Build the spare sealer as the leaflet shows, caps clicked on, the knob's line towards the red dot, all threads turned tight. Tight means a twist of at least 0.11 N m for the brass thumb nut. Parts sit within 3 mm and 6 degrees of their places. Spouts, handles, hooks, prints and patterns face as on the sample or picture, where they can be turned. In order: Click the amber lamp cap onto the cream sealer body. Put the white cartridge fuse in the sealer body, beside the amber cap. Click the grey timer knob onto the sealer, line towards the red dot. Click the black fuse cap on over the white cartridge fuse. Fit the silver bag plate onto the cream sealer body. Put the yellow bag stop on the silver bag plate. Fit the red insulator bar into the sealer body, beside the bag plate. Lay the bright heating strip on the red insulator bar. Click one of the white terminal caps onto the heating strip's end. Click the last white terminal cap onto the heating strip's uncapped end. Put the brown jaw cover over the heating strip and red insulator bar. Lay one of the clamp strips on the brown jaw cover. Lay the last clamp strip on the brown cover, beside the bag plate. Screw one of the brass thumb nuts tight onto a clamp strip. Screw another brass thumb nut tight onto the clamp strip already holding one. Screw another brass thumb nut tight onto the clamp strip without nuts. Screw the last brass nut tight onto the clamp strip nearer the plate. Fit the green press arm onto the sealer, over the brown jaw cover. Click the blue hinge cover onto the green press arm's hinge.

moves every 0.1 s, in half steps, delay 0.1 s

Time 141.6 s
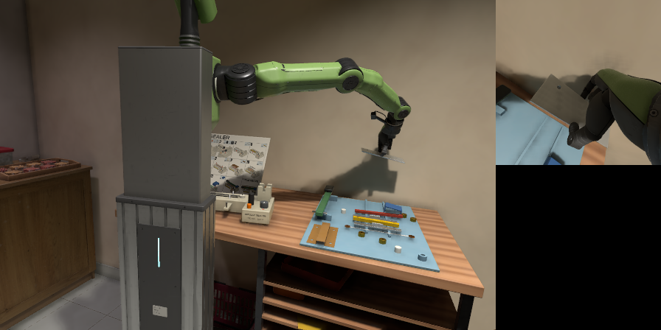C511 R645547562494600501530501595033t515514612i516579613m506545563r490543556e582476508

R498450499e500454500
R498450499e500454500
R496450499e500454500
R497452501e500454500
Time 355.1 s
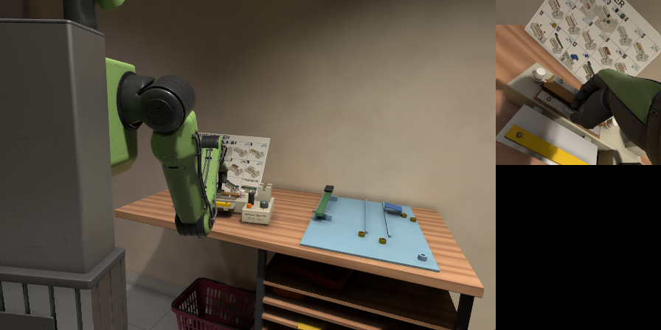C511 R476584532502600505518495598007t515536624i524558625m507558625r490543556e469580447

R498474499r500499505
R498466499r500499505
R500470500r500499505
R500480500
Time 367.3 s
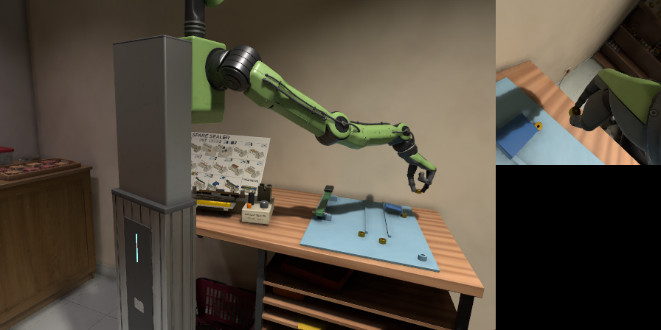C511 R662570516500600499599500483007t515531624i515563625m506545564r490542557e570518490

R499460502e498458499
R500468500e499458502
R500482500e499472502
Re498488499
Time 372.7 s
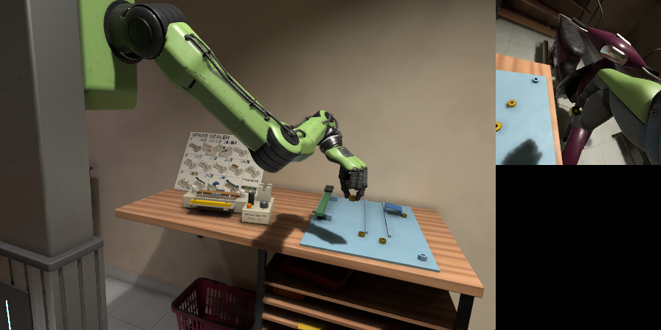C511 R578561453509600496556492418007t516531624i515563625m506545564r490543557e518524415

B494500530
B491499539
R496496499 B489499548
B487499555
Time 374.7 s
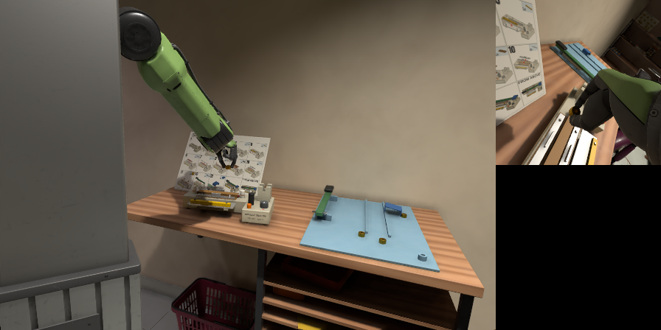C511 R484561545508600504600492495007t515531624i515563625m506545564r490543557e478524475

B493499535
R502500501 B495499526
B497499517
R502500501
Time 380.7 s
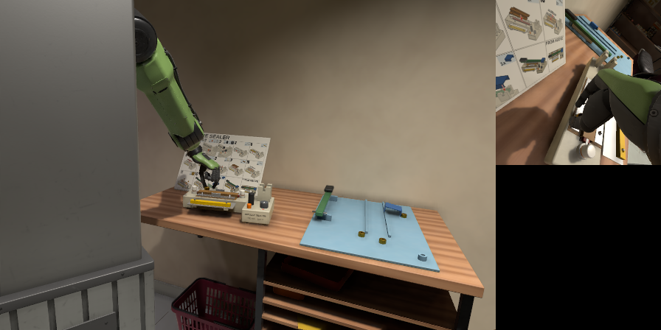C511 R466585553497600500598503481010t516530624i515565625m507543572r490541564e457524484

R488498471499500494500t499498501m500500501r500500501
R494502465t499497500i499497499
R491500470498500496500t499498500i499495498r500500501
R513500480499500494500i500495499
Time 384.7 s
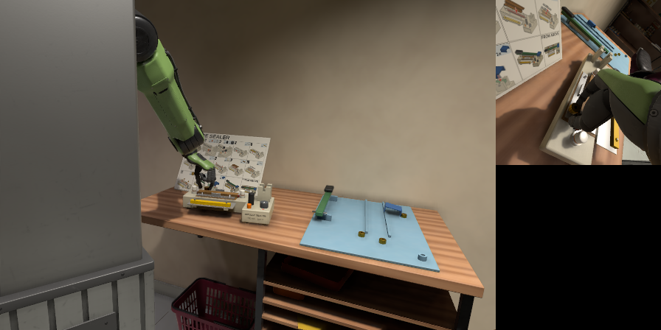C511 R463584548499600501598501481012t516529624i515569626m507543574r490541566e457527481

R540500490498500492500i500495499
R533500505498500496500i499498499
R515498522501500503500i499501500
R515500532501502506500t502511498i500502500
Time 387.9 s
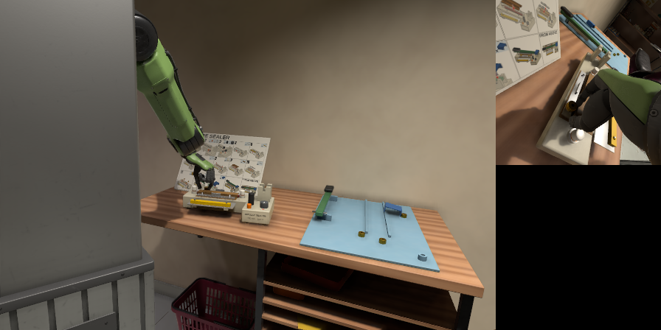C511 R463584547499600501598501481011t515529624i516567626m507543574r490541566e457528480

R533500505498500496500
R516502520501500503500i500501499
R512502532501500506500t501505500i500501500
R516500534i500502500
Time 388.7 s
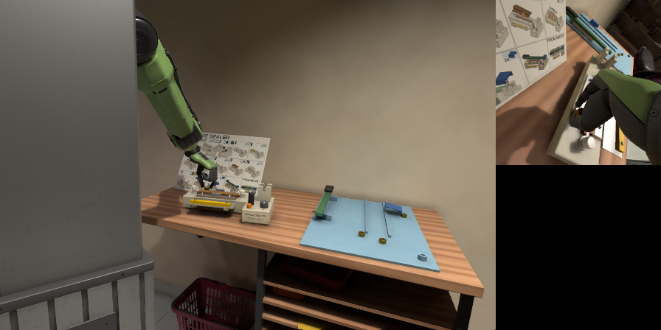C511 R464584552496600501598504480009t516531624i515567626m507543574r490541566e455525484

R494502465t499497500i499496499
R491500470498500496500t499498501i499494499
R514498478499500494500
R541500489498500492500i500495499
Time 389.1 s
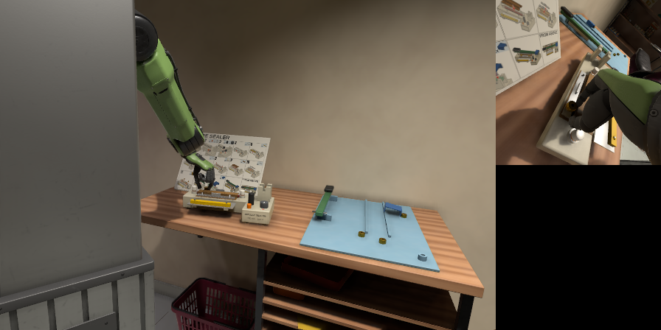C511 R463584547499600500598501481012t515528624i516567626m507543574r490541566e457528480

R534498503498500496500
R516500520501502503500i499501500
R515500532501502506500t501512498i500502501
R519500534
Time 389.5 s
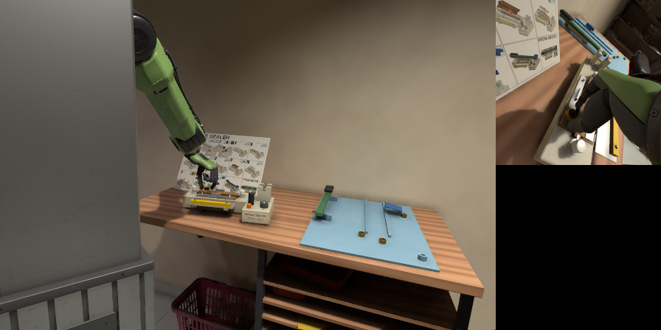C511 R467584548500600500598500481015t514524625i515563625m507543574r490541566e459527481

R490498522501500506500t503508498i500501500
R460498507503500507500t503509498
R464498486501500503500t501504499
R490498472499500494500t500499500
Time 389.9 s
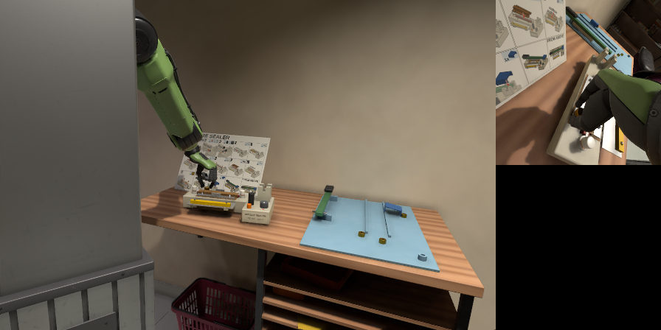C511 R464584552496600501598504481009t516531624i515567626m507543574r490541566e455525484

R494502465t499497501
R491500470i499495499
R513500480499500494500i500495499
R541500489497500491500
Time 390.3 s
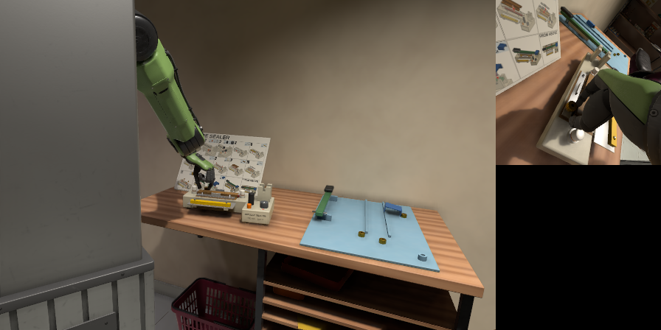C511 R463584547499600501598501481012t515529624i516568626m507543574r490541566e457528480

R534500503498500496500i499498500
R515500522501502503500i499501501
R515500532501502506500t502512498i500502500
R519498534499500504500
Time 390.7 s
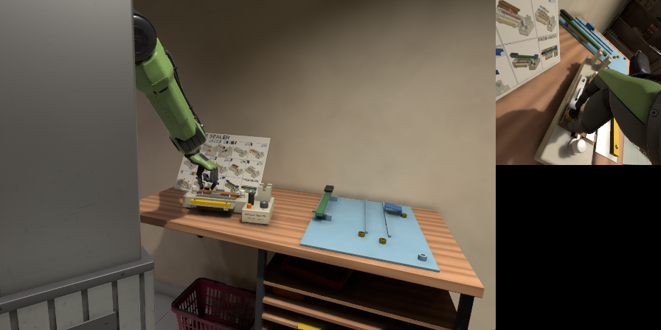C511 R467584549500600500598500481015t514524625i515564626m507543574r490541566e458527481

R490498522501500506500i500501500
R460498507503500507500t502508498
R464500486502500501500t500502499
R488498471499500494500t500499501
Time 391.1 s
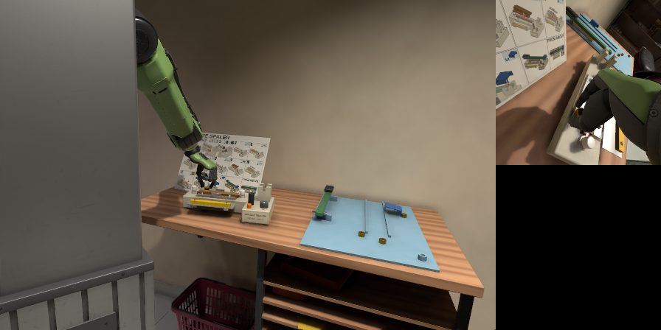C511 R464584552496600501598504481009t516531623i515567626m507543574r490541566e455525484

R494502465t499497501
R491500470498500496500i500495499
R514500478499500494500i500495499
R541500489498500492500i500495499
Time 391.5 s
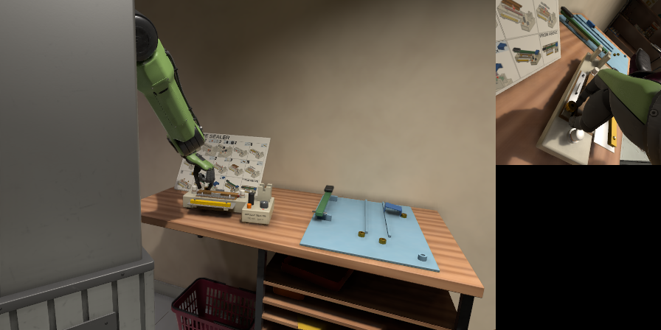C511 R463584547499600501598501481012t515528624i516568626m507543574r490541566e457528480

R533500505498502496500i499498499
R515498522501502503500t501507499
R515500532501500506500t502512498i499502500
R517500533
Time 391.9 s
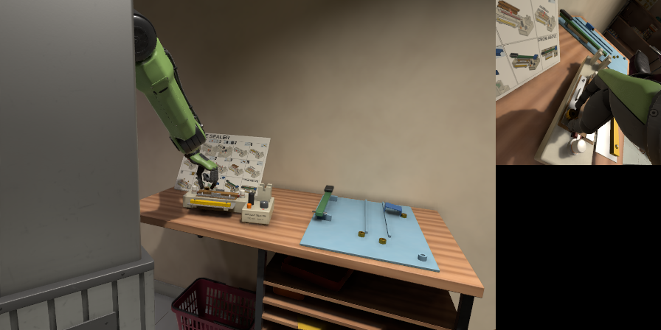C511 R467584549500600500598500481014t514524625i515563624m507543574r490541566e458527481

R490500522501500506500
R460498507503500507500t502508499
R464498486501500503500t501503500
R488498471499500494500t500499501
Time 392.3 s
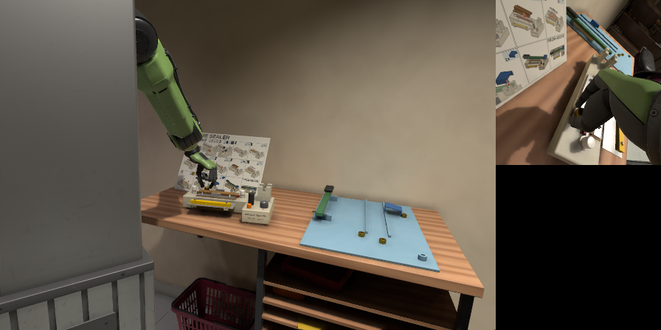C511 R464584552496600502598504481010t515531624i515567625m507543574r490541566e455525484

R494502465
R489500469498500496500t499498500i500495499
R513500480497502493500i501495500
R541500489497502491500i500495500
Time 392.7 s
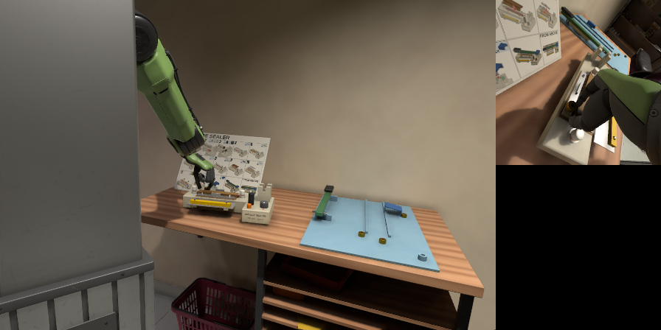C511 R463584547499600501598501481012t515529624i516568626m507543574r490541566e457528480

R534500503498502496500
R516500520501500503500
R515500532501500506500t502512499i500501500
R517500533t502507499i500502500
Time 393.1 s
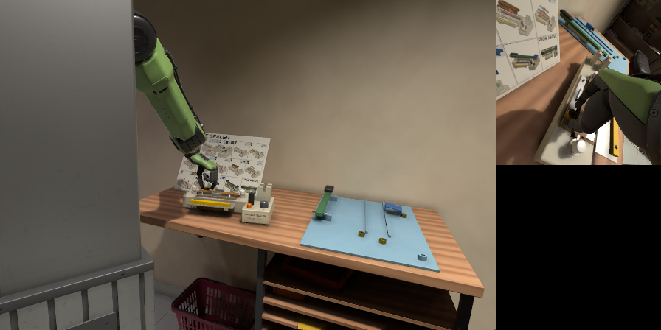C511 R467584549500600500598500481014t513524625i515563626m507543574r490541566e458527481

R490498522501500506500t503508499
R460498507503500507500t503509499
R464498486502500501500t501503500
R488500471501500496500t500499500
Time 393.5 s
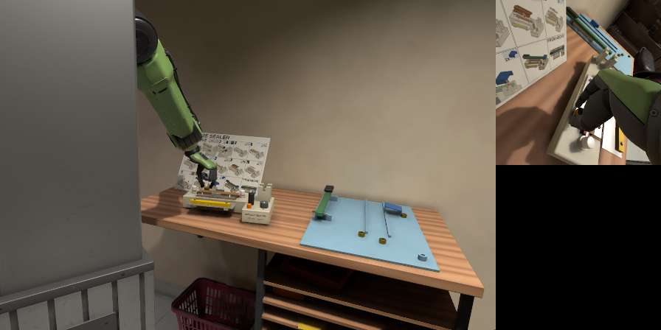C511 R464584552496600501598504481009t516531624i515567626m507543574r490541566e455525484

R494502465t499497500i499496499
R491500470498500496500i499494499
R513500480497500493500i500494499
R541500489497502491500
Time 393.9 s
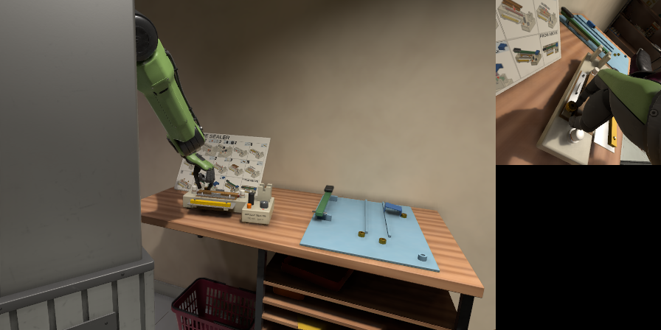C511 R463584547499600501598501481012t515529624i516568626m507543574r490541566e457528480

R534500503498502496500i499498499
R516500520501502503500
R514500533501500506500t502512498i500502500
R517500533t502510499
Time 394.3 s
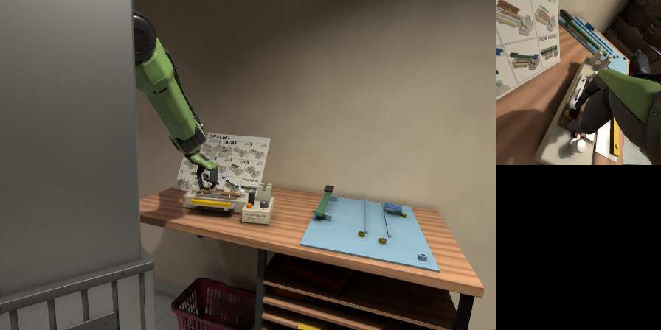C511 R467585549500600500598500481014t514524625i515562625m507543574r490541566e458527481

R488498521501500506500i500503501
R458498509503500507500t502508499
R458498501503500507500t501503499
Rt500499500
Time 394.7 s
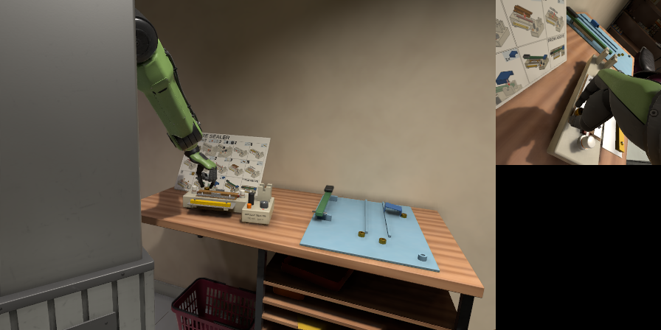C511 R463584553496600501598504481010t516531624i515568626m507543574r490541566e455525484

Rt499497501i499495499
hold
R497500493i500493498
R502500482498500496500i500492498
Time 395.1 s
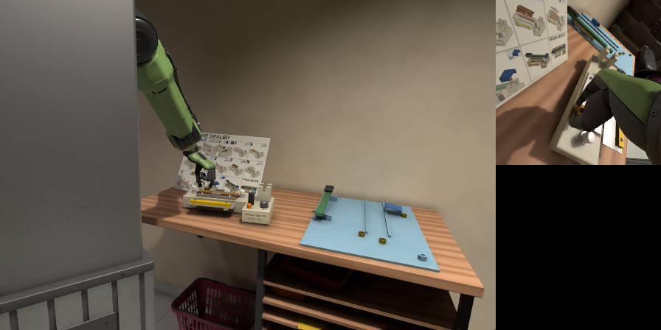C511 R463584553495600502598505481013t515528625i515570626m507543574r490541566e455525484

R504502469497500493500i500491498
R495500463497502493500i500491498
R489500466i500490498
R512500479499500494500i501491498
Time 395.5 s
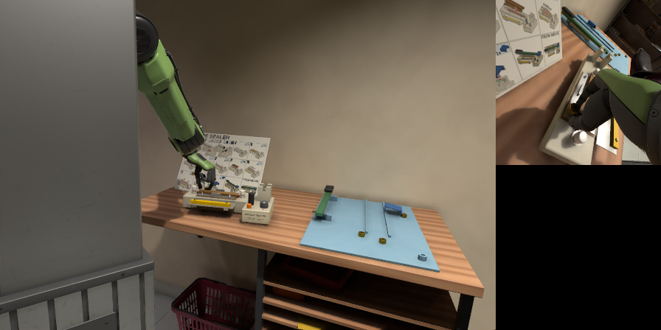C511 R463584547499600500598501481012t515528625i515567625m507543574r490541566e457527481

R538500489497500491500i500492498
R535500509498500496500i500499500
R515502524501502503500t501507498i499504501
R514502533501500506500t503512498i499505502
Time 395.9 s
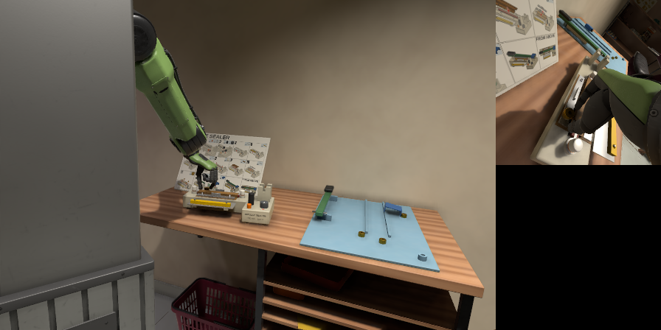C511 R467584547501600500598498481018t512519626i516560624m507543574r490541566e459528480

R518500531501500506500t502507498
R490498519501500506500t504508499
R460498507503500507500i500501500
R463500487501500503500t501504499
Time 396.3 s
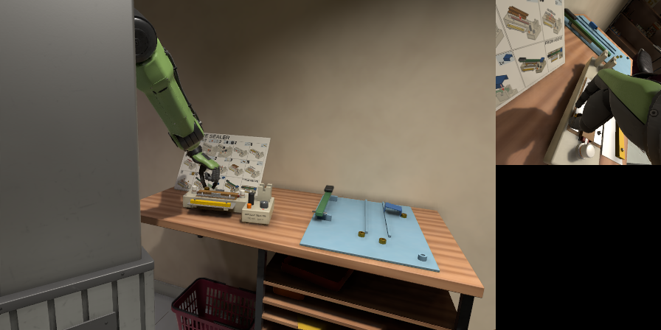C511 R466585552497600500598503481010t516529624i515565626m507543574r490541566e457524484

R487498472501500496500t499499500
R493502464499500494500t499497501i500496499
R489500469498500496500t499497501
R513500480497500493500i500495498
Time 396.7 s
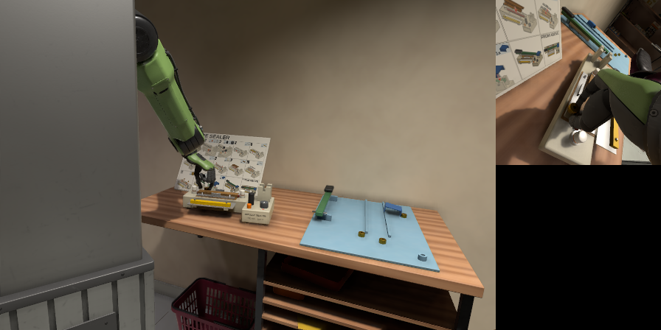C511 R463585547499600501598501481012t515529624i515568626m507543574r490541566e457527481

R541500489497502491500i499495499
R534498503498502496500i499498499
R513500520501502503500t500507499i499501500
R514500533501500506500t502512498i500502500
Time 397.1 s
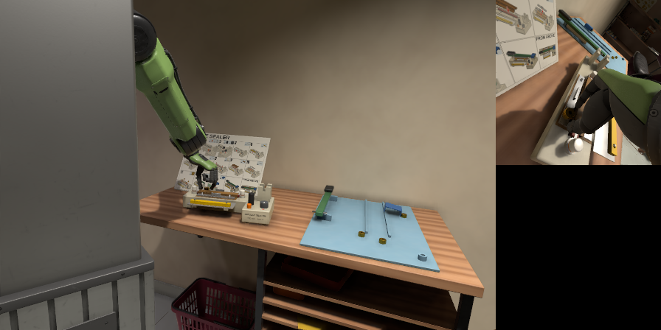C511 R467584547501600500598499481019t513519626i515563625m507543574r490541566e459528480

R519500534i500502501
R490500522501500506500
R458498506503500507500t502508498
R464498486502500501500t500502500
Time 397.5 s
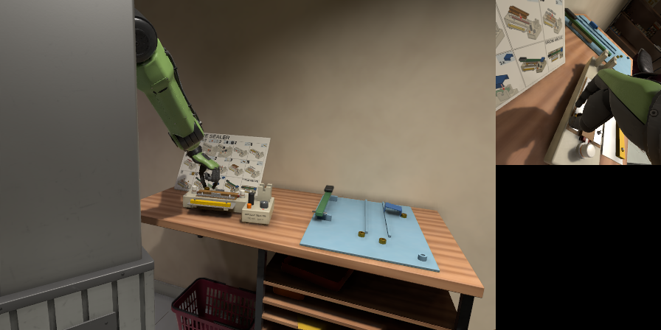C511 R466585552497600500598503481010t516530624i515565626m507543574r490541566e456524484

R491498470499500494500t499499501
R494502465t499497501
R489500469499500497500i499494498
R513500480499500494500i500494499
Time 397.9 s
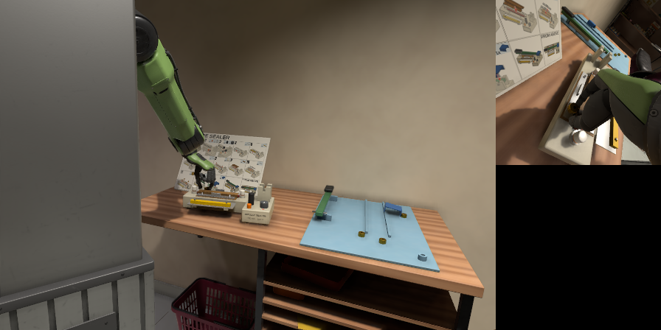C511 R463585547499600500598501481012t515529625i515568626m507543574r490541566e457527481

R541500489497502491500
R533498505498502496500
R515500522501500503500t501506499i499500500
R514500533501500506500t502511498i500502500
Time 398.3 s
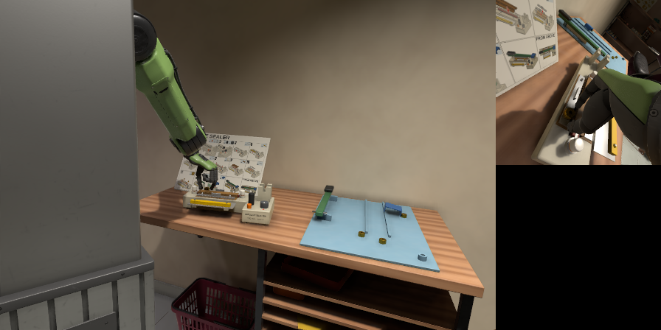C511 R467584547501600500598499481018t513520626i515563625m507543574r490541566e459528480

R517500533
R488498521501500506500
R458498506503500507500t501507499
R464498486501500503500t500502500
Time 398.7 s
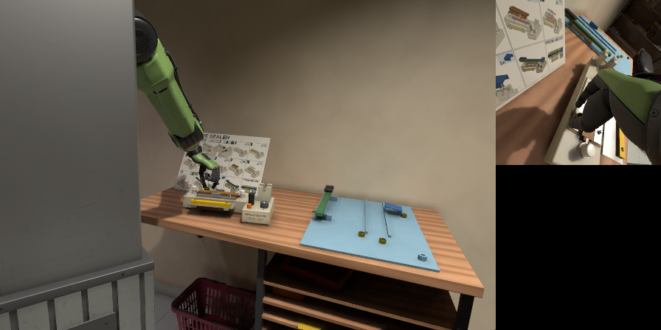C511 R466585552497600500598503481010t515529624i515565625m507543574r490541566e457524484

R490498472499500494500t500499500
R494502465
R489500469i499494499
R513500477499500494500t500499501i500493499
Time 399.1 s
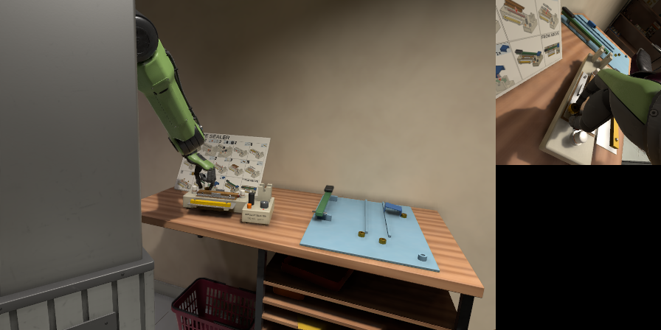C511 R463585547499600500598501481012t515529624i515569626m507543574r490541566e457527481

R540500490498502492500
R533500505498502496500i499497499
R513500520501502503500t500506499i499500500
R515500532501500506500t502510498i500502500
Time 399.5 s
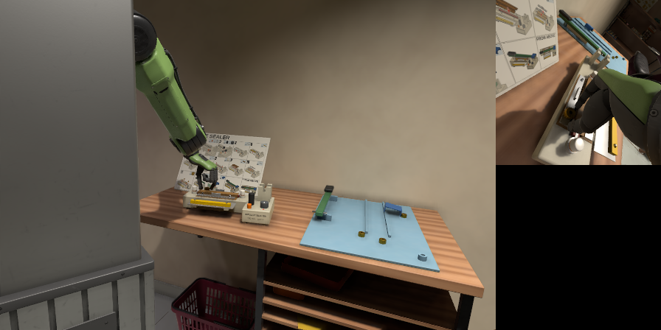C511 R467584547501600500598499481018t513520626i515562625m507543574r490541566e459528480

R517500533499500504500
R490500519501500506500t502506499i500502501
R458498506503500507500t502507499
R464498486501500503500t501501500i500501500
